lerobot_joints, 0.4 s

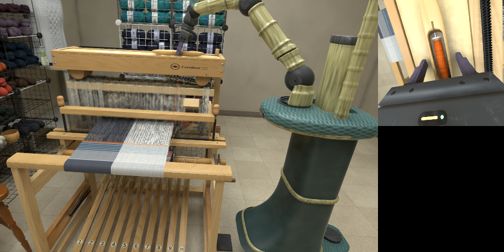R joints 36 38 -1 64 14 62 -42, 604 -345 1161, 34 0 -94, 1 -100 0, 70. Torso joints 707. Camera 489 1017 1314, 2 -92 -40, -100 -4 4
{"j1.pos": 35.8, "j2.pos": 38.0, "j3.pos": -1.3, "j4.pos": 64.2, "j5.pos": 14.4, "j6.pos": 62.3, "j7.pos": -42.3, "grip.pos": 64, "t1.pos": 707.1}

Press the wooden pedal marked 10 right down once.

{"j1.pos": 39.2, "j2.pos": 33.4, "j3.pos": 0.2, "j4.pos": 65.2, "j5.pos": 17.7, "j6.pos": 65.0, "j7.pos": -42.9, "grip.pos": 64, "t1.pos": 707.1}
